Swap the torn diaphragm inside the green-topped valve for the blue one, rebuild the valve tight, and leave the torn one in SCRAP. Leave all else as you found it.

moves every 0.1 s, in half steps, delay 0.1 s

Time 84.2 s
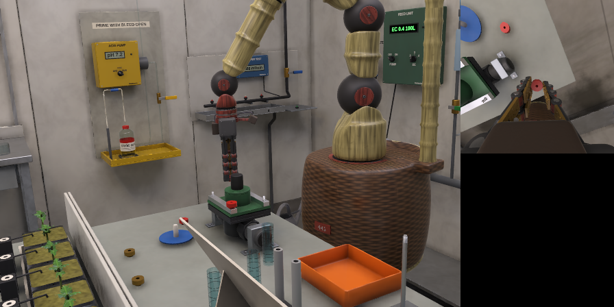C513 R495597605500600500507500600025e557444602

R504564499500620500500
R504562499500614502500
R504560501500604502500
R504550501500578502500
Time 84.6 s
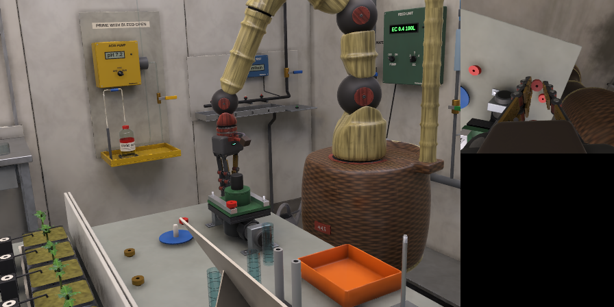C513 R495611605501600500577500563025e547451603

R502538500500540502500
R504522499500512502515
R504508499
hold
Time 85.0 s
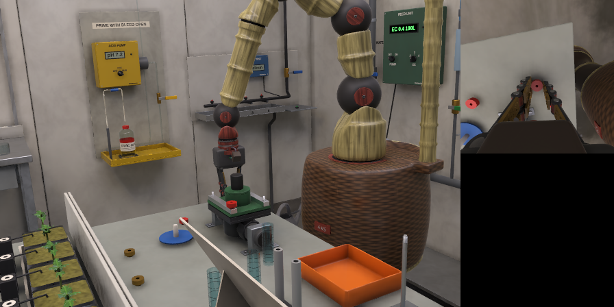C513 R495620605500600500595500532025e540457603

hold
hold
hold
hold
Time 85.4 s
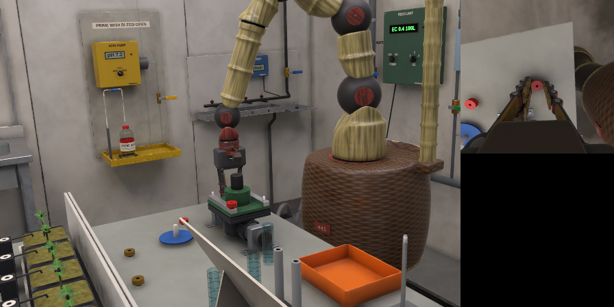C513 R495620605500600500595500532032e540457603

hold
hold
hold
R502478500
R502456500500502500500
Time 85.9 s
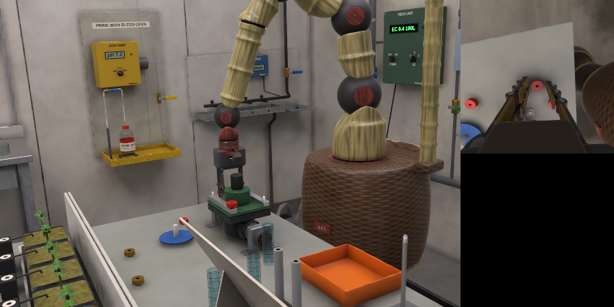C513 R495620605500600500595500532040e540457603

R502424500500510500500
R504404499500518500500
R502378500500528500500
R500364500502532498500
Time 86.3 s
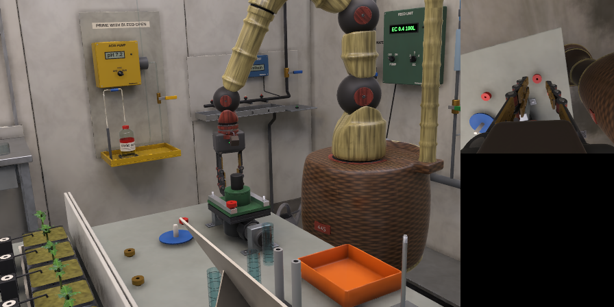C513 R495605605499600500597501524040e550449603

R501358494502536498500
R500366478500538498500
R502398440500538498500
R503434404500538498500
